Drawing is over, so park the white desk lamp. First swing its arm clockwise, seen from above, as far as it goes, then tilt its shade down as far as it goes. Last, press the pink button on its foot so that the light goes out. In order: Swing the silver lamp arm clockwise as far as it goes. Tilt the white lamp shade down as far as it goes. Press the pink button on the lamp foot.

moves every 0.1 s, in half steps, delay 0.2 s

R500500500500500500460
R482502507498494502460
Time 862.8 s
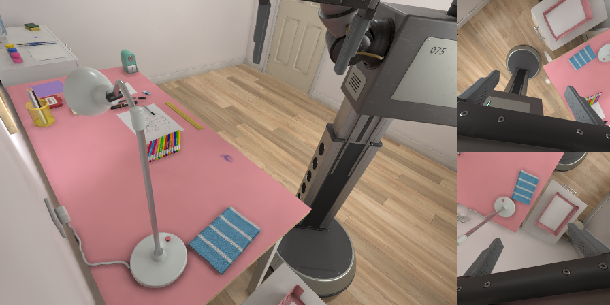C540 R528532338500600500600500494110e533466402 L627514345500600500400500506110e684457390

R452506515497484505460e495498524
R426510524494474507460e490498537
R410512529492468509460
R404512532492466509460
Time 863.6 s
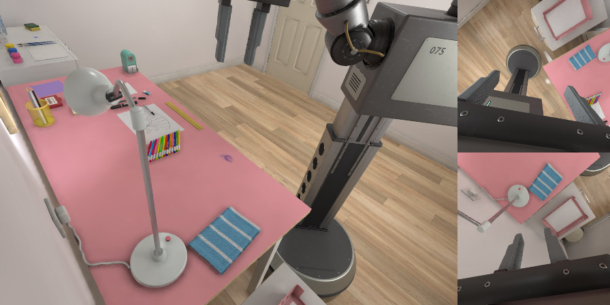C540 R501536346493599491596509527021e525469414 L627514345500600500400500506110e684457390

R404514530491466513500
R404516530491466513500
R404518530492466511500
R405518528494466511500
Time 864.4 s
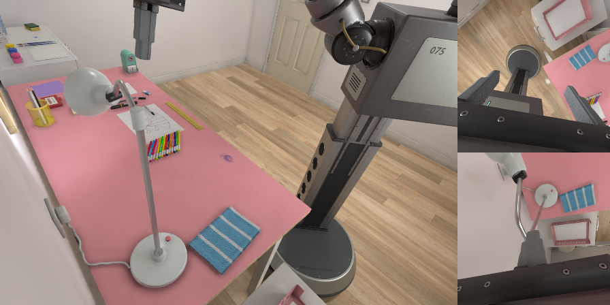C540 R462544357488596475571526566000e514479423 L627514345500600500400500506110e684457390

R409524528492466511500
R415524526494468511500
R424522523494472511500
R448516516494480507500
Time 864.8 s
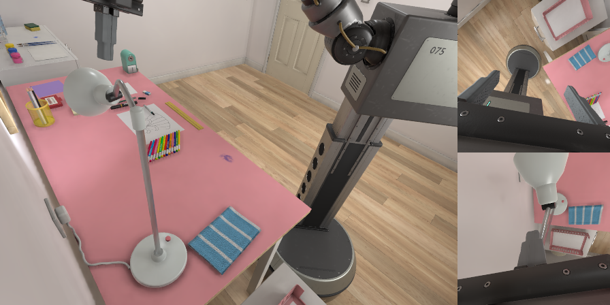C540 R444548363489594467552534579000e508486422 L627514345500600500400500506110e684457390

R476506509
hold
R502496498
hold
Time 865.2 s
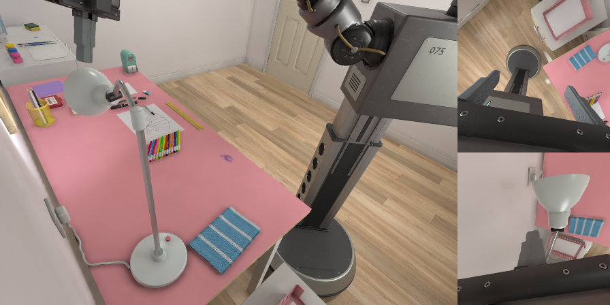C540 R437550365490593464544537582000e506490421 L627514345500600500400500506110e684457390

hold
hold
R498504500
R494522491
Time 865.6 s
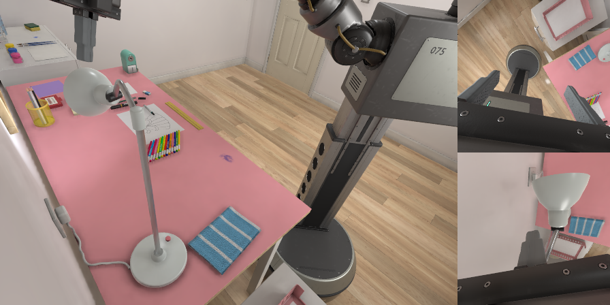C540 R437550365489593464544537582000e506490420 L627514345500600500400500506110e684457390

R489542482
R486562477
R484570476
R489574483
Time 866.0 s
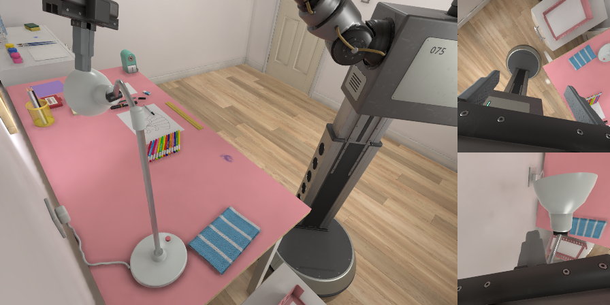C540 R436556362489593464544537582000e504492419 L628513345500600500400500506110e684457390

R496568497
R511546515
R525520529
R538504536500504500500
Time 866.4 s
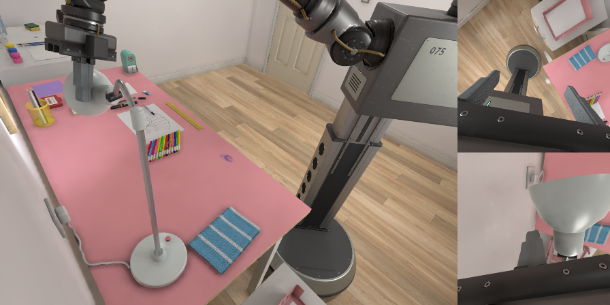C540 R434571361489593464544537582000e499501420 L627514344500600500400500506110e684457390

R545500540502510498500
R557500540504514499500
R565500540504516499500
R575500534503516496500
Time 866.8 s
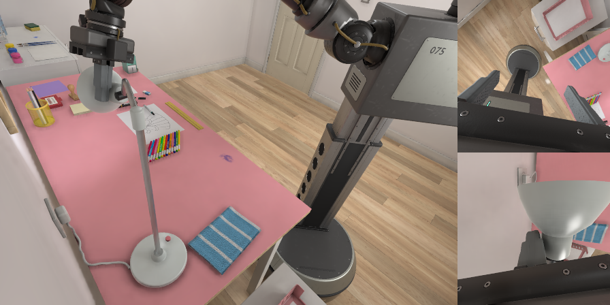C540 R443571368487593466549536580000e501499434 L627514345500600500400500506110e684457390

R580500528503516496500
R582500521503516496500
R583500513503518496500
R585500505503518496500
